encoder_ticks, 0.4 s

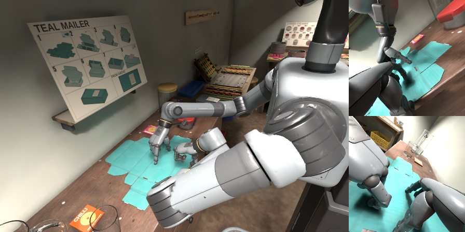R joints 28 29 -36 97 62 -69 -32, 532 -40 16, -3 2 -100, 25 97 1, 62, tips 17 -8 123, 28 97 126, 6 44 71, -13 40 63. L joints 49 30 -95 114 1 -90 107, 419 -49 8, 14 2 -99, -99 1 -14, 36, tips 17 -10 111, 27 -80 112, 6 -44 75, -13 -40 67. Torso joints 662. Base. Camera 155 559 626, 39 -78 -49, -90 -43 -4
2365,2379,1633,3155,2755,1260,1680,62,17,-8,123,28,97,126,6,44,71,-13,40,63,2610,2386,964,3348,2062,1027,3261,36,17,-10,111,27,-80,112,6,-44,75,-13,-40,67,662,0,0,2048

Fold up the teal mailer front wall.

2364,2370,1622,3121,2755,1272,1661,48,17,9,126,27,86,128,6,44,66,-13,40,59,2617,2391,980,3343,2075,1034,3248,23,18,-15,110,27,-80,112,6,-44,75,-13,-40,67,660,0,0,2048
